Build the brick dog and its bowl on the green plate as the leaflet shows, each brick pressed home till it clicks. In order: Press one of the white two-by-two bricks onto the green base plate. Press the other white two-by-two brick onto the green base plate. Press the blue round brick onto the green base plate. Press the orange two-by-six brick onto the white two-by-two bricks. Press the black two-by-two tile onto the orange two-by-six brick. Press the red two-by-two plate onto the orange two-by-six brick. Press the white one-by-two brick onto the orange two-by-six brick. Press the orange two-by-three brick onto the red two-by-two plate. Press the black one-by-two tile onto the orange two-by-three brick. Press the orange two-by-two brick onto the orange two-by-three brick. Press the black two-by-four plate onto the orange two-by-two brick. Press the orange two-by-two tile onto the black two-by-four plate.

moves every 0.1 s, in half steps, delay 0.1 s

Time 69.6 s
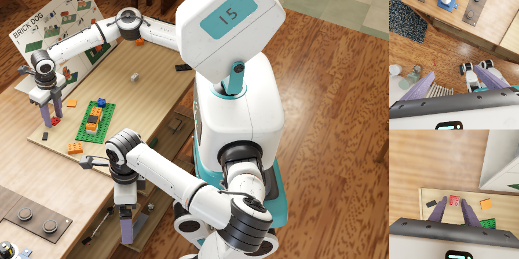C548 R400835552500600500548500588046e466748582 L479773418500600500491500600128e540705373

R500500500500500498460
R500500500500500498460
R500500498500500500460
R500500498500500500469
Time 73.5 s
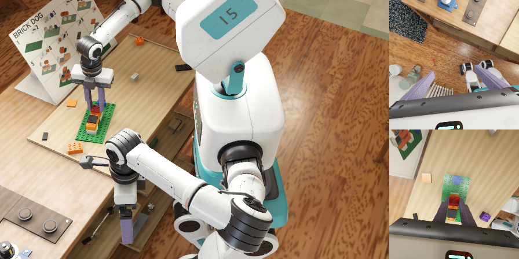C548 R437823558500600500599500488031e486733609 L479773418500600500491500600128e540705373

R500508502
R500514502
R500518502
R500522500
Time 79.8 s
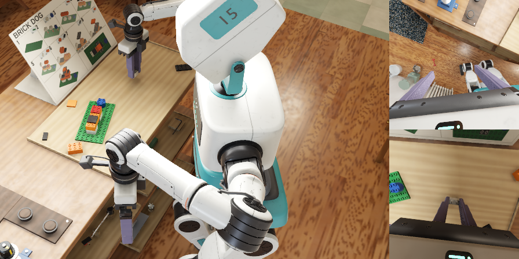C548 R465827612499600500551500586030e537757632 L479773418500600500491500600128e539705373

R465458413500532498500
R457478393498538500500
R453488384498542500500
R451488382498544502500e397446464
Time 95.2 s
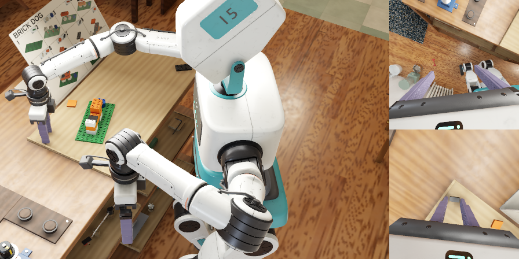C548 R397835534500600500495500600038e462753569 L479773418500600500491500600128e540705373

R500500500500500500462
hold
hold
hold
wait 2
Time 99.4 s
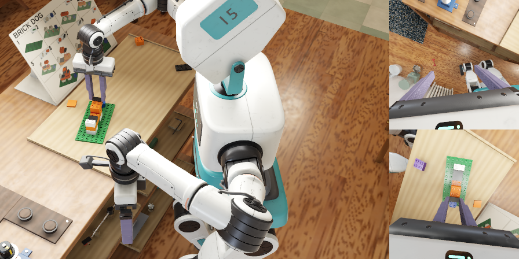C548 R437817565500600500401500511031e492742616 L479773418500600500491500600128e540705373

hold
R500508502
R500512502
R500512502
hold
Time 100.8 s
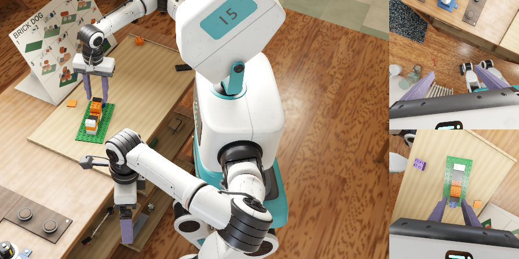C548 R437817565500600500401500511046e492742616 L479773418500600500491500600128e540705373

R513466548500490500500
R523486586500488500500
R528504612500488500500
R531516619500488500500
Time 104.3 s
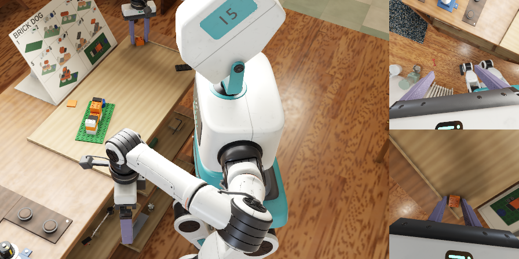C548 R465834669500600500406500466046e529753632 L479773418500600500491500600128e540705373

R500500500500500500460
R500500500500500500460
R500500500500500500460
hold
R500500500500500500469
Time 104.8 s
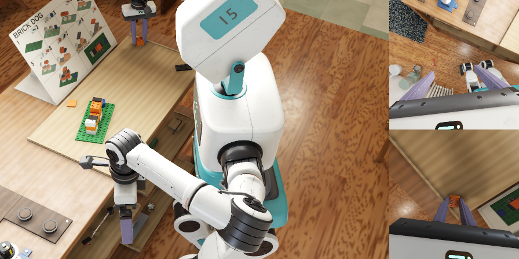C548 R465834669500600500406500466031e529753632 L479773418500600500491500600128e540705373

hold
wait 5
R498476498500502500500
R497454487500506500500
R489448453500510500500
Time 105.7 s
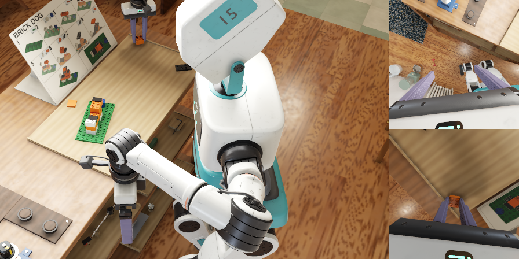C548 R465830669500600500406500467030e530752632 L479773418500600500491500600128e540705373

R480456418498510498500
R471468392498510498500
R470478377498512500500
R471482373498512500500
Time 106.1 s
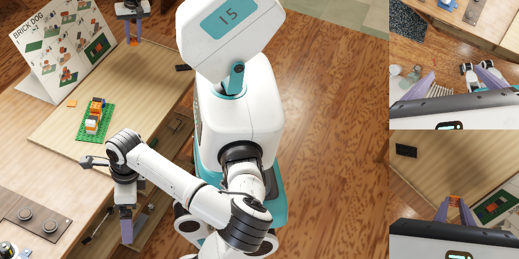C548 R460822650500600501403500475030e533752632 L479773418500600500491500600128e540705373

R469480373498512500500
R468482371498512500500
R468482371498512500500
R470482371498512500500
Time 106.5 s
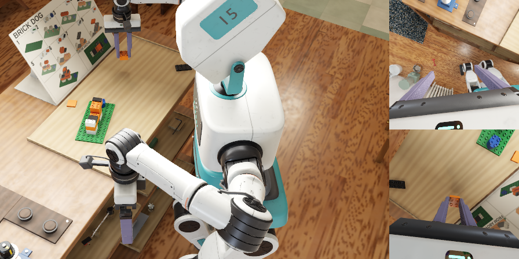C548 R453817622500600501401500484030e529751632 L479773418500600500491500600128e539705373

R470482371498512500500
R468482371498512500500e427484479 Le500500500
R467482373498512500500e418478471
R467480375498512500500e416478464
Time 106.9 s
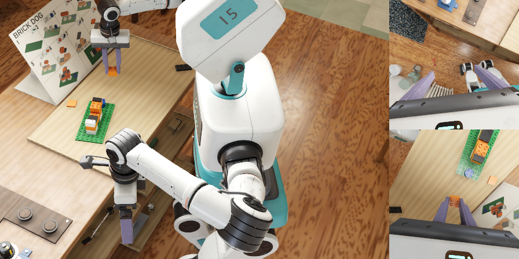C548 R446813594500600501400500493030e515750629 L479773418500600500491500600128e540705373

R469482373498512500500
R470482377498512500500
R473488386498512500500
R479508416498512502500
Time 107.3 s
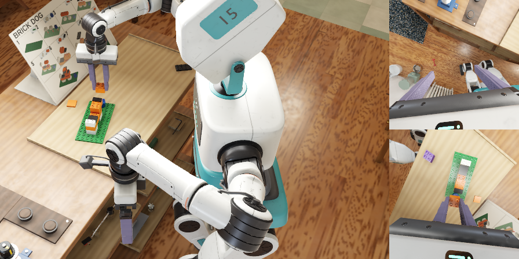C548 R438809564501600501400501503030e492745616 L479773418500600500491500600128e540705373

R486526448498512502500
R495526476498510502500
R497516493500506500500
R500508500500504500500
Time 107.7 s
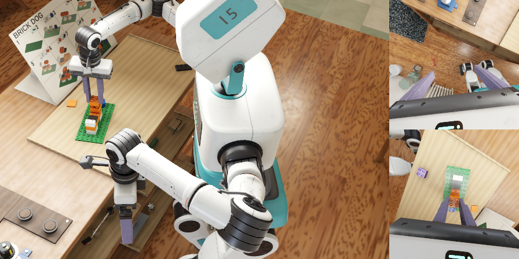C548 R436814557500600500400500510030e487746613 L479773418500600500491500600128e540705373

hold
hold
hold
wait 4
R498500502
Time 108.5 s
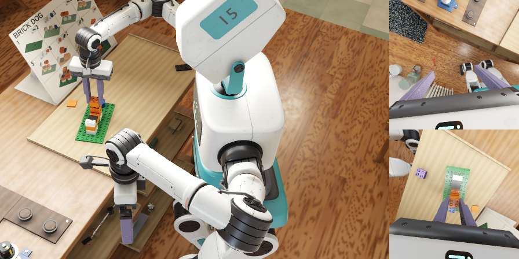C548 R436814557500600500401500511030e487746613 L479773418500600500491500600128e540705373

hold
hold
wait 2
R500502498
Re498492498
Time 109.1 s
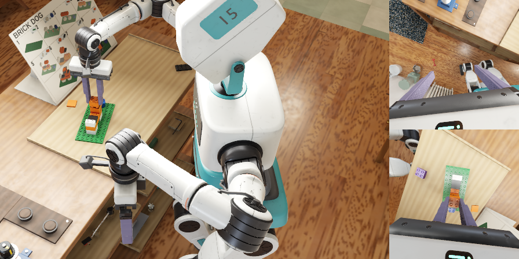C548 R436814558500600500401500511030e487746613 L479773418500600500491500600128e540705373

hold
hold
hold
R500502500
R500506500
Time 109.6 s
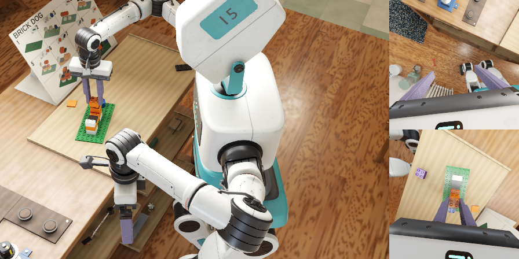C548 R436814557500600500401500511030e487745613 L479773418500600500491500600128e540705373

hold
R502504502
R502508502
R502514502
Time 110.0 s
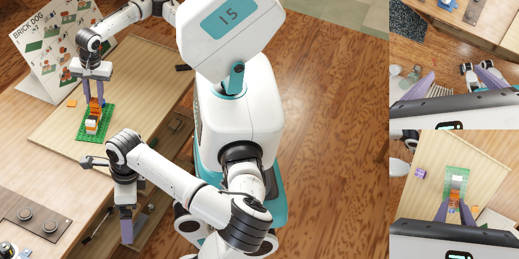C548 R436815557500600500401500511030e487746613 L479773418500600500491500600128e540705373

R500520502
R500524502
hold
R502526502
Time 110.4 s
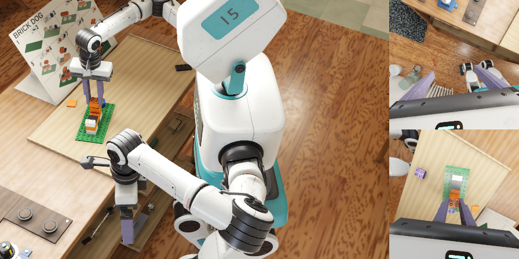C548 R436815557500600501401500511030e487746612 L479773418500600500491500600128e540705373

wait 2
R502514502
R502506502
R500504502498504500500
R500504502500508500500
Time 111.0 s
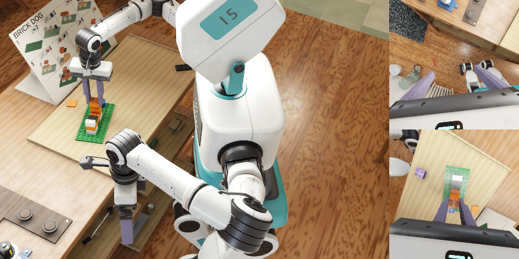C548 R436815557500600500401500512030e487746613 L479774418500600500491500600128e540705373

R502504502500498500500
R502504502500486500500
R502504500500492500500
R500504498500504498500
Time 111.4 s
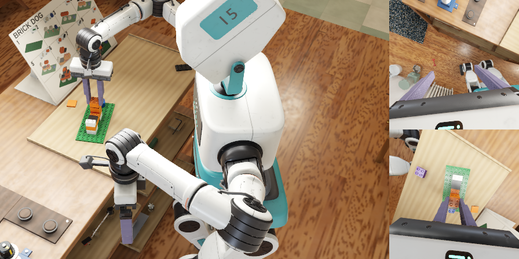C548 R436815558499600500400500509030e487746613 L479773418500600500491500600128e540705373

R500508498
R500514498
R500518500
R500520500
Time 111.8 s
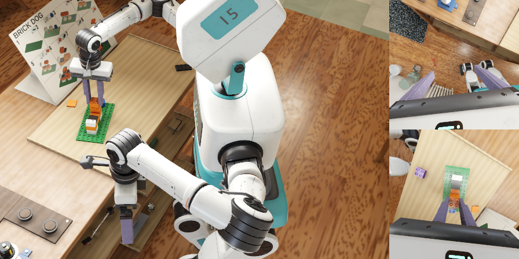C548 R436816558500600500401500511030e487746613 L479773418500600500491500600128e540705373

hold
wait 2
R500508498
R500502498500502500516
R500500498
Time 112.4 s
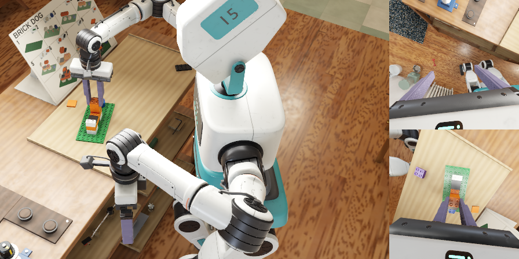C548 R436816558500600500401500511030e487747613 L479773418500600500491500600128e540705373

R500500500
hold
hold
hold
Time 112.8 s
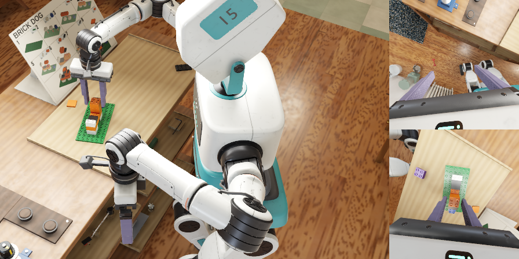C548 R436816558500600500401500511046e487747613 L479773418500600500491500600128e540705373

R500496500
R500476500
R505456505
R530456531500510500500
R555470558500520500500
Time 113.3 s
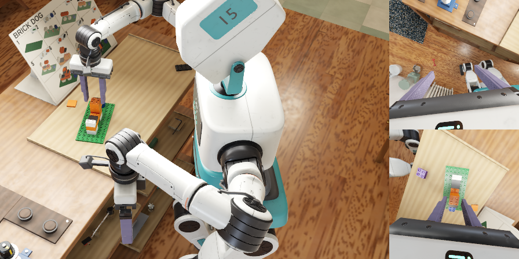C548 R437811558500600500401500511046e488745613 L479773418500600500491500600128e540705373

R576496579500530500500
R586516587500536498500
R592524590498538498500
R591526592500540498500
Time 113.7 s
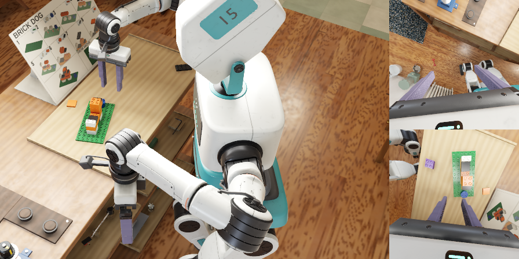C548 R452809573499600500405499532046e506747625 L479773418500600500491500600128e540705373

R591526592500540498500
R591526592500540498500
R591526592500540498500e640528503
R591526592500538498500e635534487
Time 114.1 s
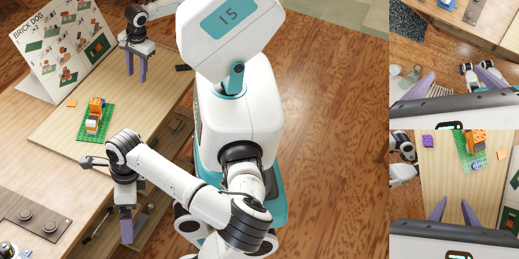C548 R472814593499600500419499558046e536752633 L479773418500600500491500600128e540705373

R589526592500538498500e632528476
R589526592500540498500e621516466
R591526592502540498500e611512458
R588522590502538498500e595510454
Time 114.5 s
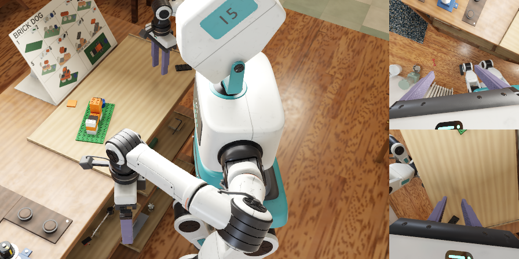C548 R494821616499600499443500582046e572759625 L479773418500600500491500600128e540705373

R578520577500538498500e570510459
R560518564500538498500
R540512543502534498500
R523506525502526498500
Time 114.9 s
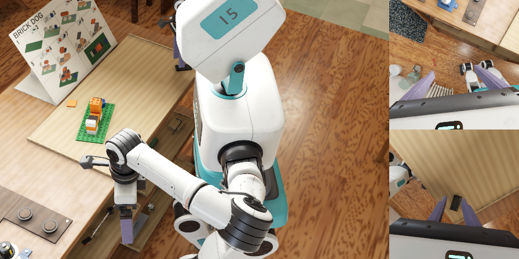C548 R508825630500600499465501594046e583760618 L479773418500600500491500600128e540705373

R510502510500514500500
R504502503500504500500
hold
hold
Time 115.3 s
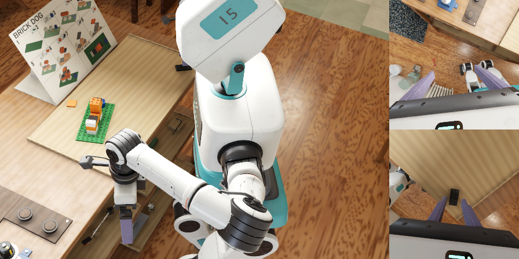C548 R512825633500600500477500597046e585760617 L479773418500600500491500600128e540705373

hold
hold
hold
R500516500
R500532500
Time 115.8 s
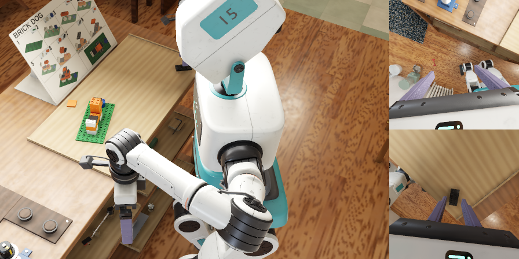C548 R512826633500600500477500597046e585760617 L479773418500600500491500600128e540705373

R500540500e498510500
R500538500e500512498
R500526500
R500514500
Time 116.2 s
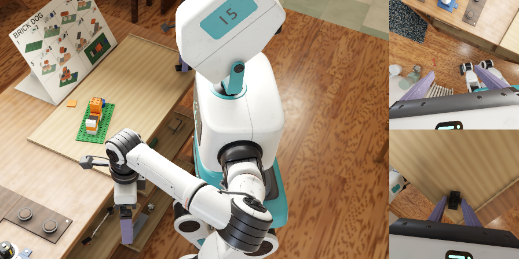C548 R512834633500600500477500597046e585762617 L479773418500600500491500600128e540705373

hold
hold
R500500500500502500460
R500500500500500500460
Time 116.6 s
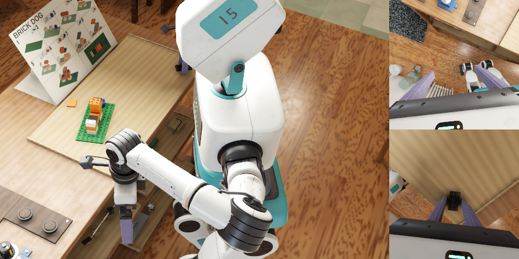C548 R512835633500600500477500597046e585762617 L479773418500600500491500600128e540705373

R500500500500500500460
hold
R500500500500500500469
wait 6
R498476498
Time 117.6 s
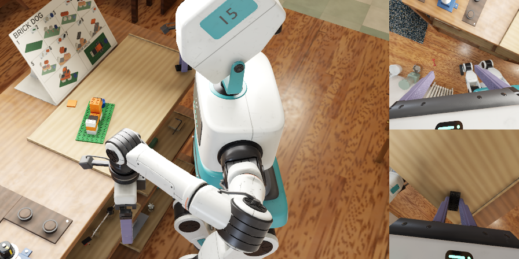C548 R512835633500600500477500597031e585762617 L479773418500600500491500600128e540705373

R493454493
R472450470500502500500e481496514
R448454446500506500500e457502528
R427462428500508498500e432494543
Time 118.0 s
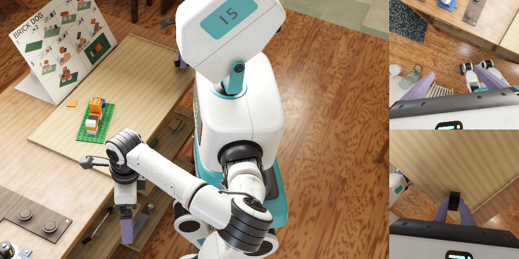C548 R509828630500600500478500598031e583761618 L479773418500600500491500600128e540705373

R417472417498508500500e413490547
R414476413498508500500e403492545
R416476413500510502500
R416476413500510502500
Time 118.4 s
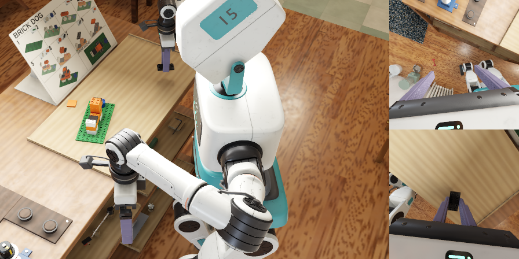C548 R492821614500600500484500599031e565759628 L479773418500600500491500600128e540705373

R414478413498510500500
R414478413498510500500
R414478413498510502500
R414476413500510502500
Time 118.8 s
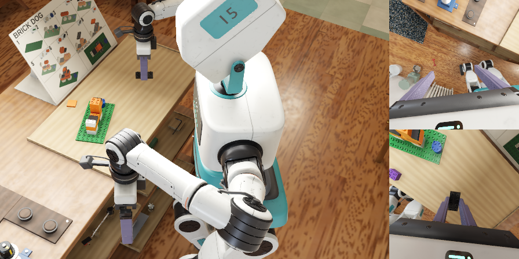C548 R473815595501600501491499600031e537753633 L479773418500600500491500600128e539705373

R414474413500510502500
R414476413498510502500
R416476413498510502500
R417478417500508502500e401472445
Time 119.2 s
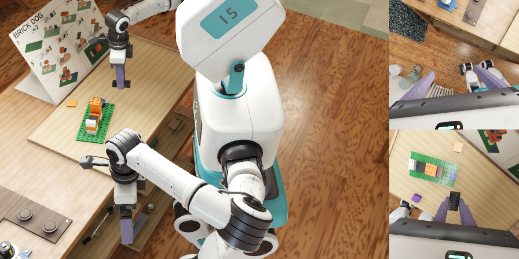C548 R454810576501600500499500600031e509747626 L479773418500600500491500600128e539705373

R424484423500508502500e414474441
R442502443500510502500
R463520464500510502500
R481524484500508502500
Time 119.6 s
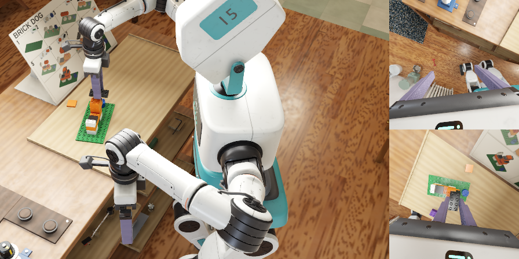C548 R438808559501600500507499600031e488742613 L479773418500600500491500600128e540705373

R495514495500506502500
R500506500
hold
hold
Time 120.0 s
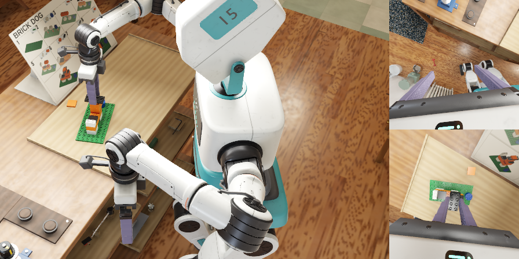C548 R436811557500600500511500599031e487743612 L479773418500600500491500600128e540705373

hold
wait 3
R500504500
R500508500500498500500
R500512500
